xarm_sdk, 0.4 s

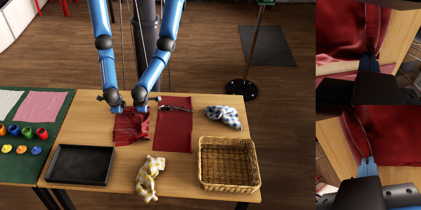R 438 -83 43, -41 0 -91, 91 0 -41, 3. L 425 52 46, -41 0 -91, -91 0 41, 4. Base. Camera 1457 268 1156, -69 -9 -72, -10 99 -3
right.set_servo_cartesian([438.1, -82.7, 43.0, -155.9, 0.0, 90.1])
right.set_gripper_position(29)
left.set_servo_cartesian([425.3, 52.1, 45.9, 156.0, -0.3, -90.1])
left.set_gripper_position(36)
base.move(0.0, 0.0, 0.0)

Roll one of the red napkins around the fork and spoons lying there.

right.set_servo_cartesian([446.5, -82.5, 33.7, -155.9, 0.0, 90.1])
right.set_gripper_position(26)
left.set_servo_cartesian([430.5, 52.2, 37.5, 156.0, -0.3, -90.1])
base.move(-0.1, -0.1, 0.0)
